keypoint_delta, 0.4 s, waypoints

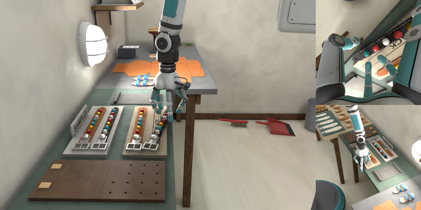R 31 413 913, -1 100 0, -97 -1 24, 56, tips 0 -44 147, 113 -37 129, 19 26 147, -19 26 147, -113 -37 129. Base. Camera 437, 0 40 92, 100 1 0

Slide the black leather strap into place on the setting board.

R500505500486500503513501496t500508499i500500500m497496499r503496499l500501500 B500500500
